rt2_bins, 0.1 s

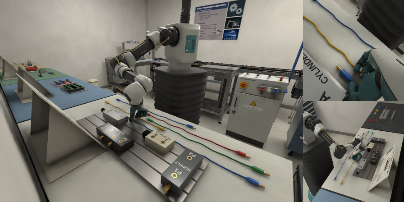R 212 -475 3, -14 -19 -97, -65 76 -6, 12, tips 17 27 106, 17 66 108, 6 43 75, -10 40 66, -21 39 60. Base. Camera 841 -698 385, -82 43 -38, 46 89 0

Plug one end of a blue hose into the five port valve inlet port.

0 127 131 128 128 128 128 221 128 128 128 128 128 128 128 128 128 128 128 128 128 128 128 128 128 128
